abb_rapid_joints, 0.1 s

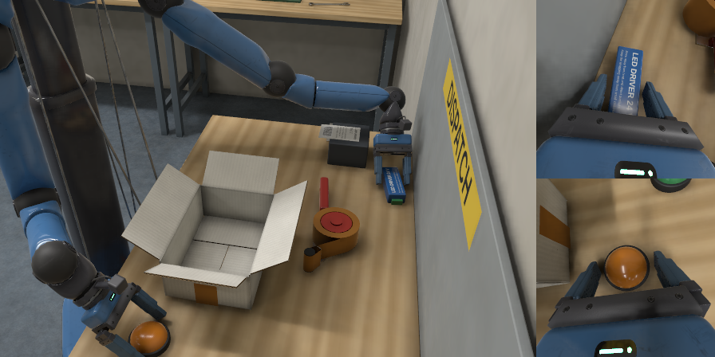R joints 19 2 110 30 -82 135, 547 -254 19, 58 34 -74, 50 -87 0, 94. L joints 41 47 39 45 -87 86, 637 490 23, 46 -54 -71, -77 -64 0, 64. Torso joints 651. Base. Camera 1121 -551 837, -54 60 -59, 74 67 0
T_ROB_R: MoveAbsJ [18.6,1.6,109.9,30.5,-82.2,135.3], vmax, fine, tool0;
T_ROB_R: g_MoveTo 94.0;
T_ROB_L: MoveAbsJ [40.9,46.5,39.2,45.0,-87.4,86.1], vmax, fine, tool0;
T_ROB_L: g_MoveTo 64.0;
Set_torso [650.5];
Set_base [0.0,0.0,0.0];

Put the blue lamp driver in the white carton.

T_ROB_R: MoveAbsJ [18.5,1.7,109.9,30.5,-82.2,135.3], vmax, fine, tool0;
T_ROB_R: g_MoveTo 91.0;
T_ROB_L: MoveAbsJ [40.9,46.6,38.9,45.0,-87.3,86.0], vmax, fine, tool0;
T_ROB_L: g_MoveTo 61.0;
Set_base [0.0,-0.1,0.0];
